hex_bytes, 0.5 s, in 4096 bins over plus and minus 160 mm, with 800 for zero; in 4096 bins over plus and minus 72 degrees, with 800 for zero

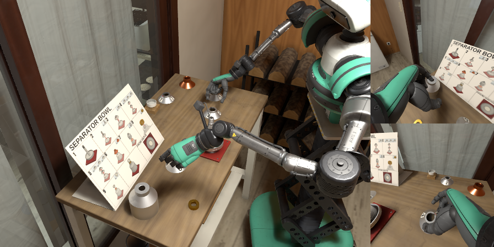R 126 957 1366, -24 79 -56, -91 1 41, 37, tips 15 11 125, 15 82 126, 6 44 74, -10 40 66, -22 39 60. L -60 810 837, -39 77 50, 78 0 62, 34, tips 15 -13 124, 15 -80 125, 6 -43 74, -10 -40 66, -22 -39 59. Base. Camera 1846, -1 63 78, 100 2 0

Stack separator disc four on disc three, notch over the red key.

7108438157FD7EE8049BF800800800800800800800800800800800800800800800800800800800800800A4C800800800800800800800800800800800800800800800800800800
